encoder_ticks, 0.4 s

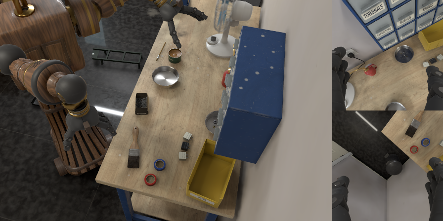R joints 110 -21 3 8 -112 -68, 679 11 436, 0 0 -100, 0 100 0, 126, tips 0 -75 145, 23 74 147, 0 74 147, -23 74 147. L joints 36 101 125 -107 94 -54, 458 528 495, 61 46 -65, 30 -89 -34, 126, tips 0 76 145, 23 -74 147, 0 -74 147, -23 -74 147. Torso joints 792. Camera 1220 -35 1253, -50 31 -81, 50 86 1
3303,1813,2084,2134,773,1278,126,0,-75,145,23,74,147,0,74,147,-23,74,147,2455,3201,3470,831,3114,1434,126,0,76,145,23,-74,147,0,-74,147,-23,-74,147,792

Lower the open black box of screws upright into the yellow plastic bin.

3293,1813,2101,2131,765,1279,126,0,-75,145,23,74,147,0,74,147,-23,74,147,2424,3230,3453,869,3074,1492,111,0,64,145,23,-62,147,0,-62,147,-23,-62,147,792
